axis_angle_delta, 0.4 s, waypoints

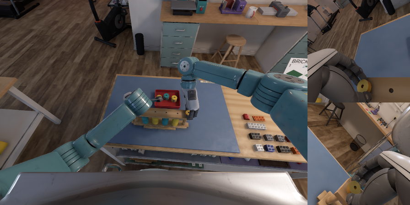R 399 -166 161, 0 0 -100, -99 -10 0, 22, tips 15 28 124, 24 65 125, 6 64 125. L 420 96 162, 0 0 -100, -82 -58 0, 22, tips 15 -27 124, 24 -63 125, 7 -64 125. Base. Head 0 56. Camera 102 0 686, 56 0 -83, 0 -100 0

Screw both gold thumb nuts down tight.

right position: 0.1 0.0 -0.1; rotation: 0.00 0.00 -1.00 32.3; gripper: 0.5; thumb: 0.2 1.8 -0.5; index: -0.2 -0.9 -0.2; middle: -0.1 -0.9 -0.3
left position: 0.1 0.0 0.0; rotation: 0.00 0.00 -1.00 32.0; gripper: 0.5; thumb: 0.1 -1.4 -0.3; index: -0.1 0.6 -0.1; middle: -0.1 0.4 -0.1
base: 0.0 0.0 0.0
head: -0.1 0.0
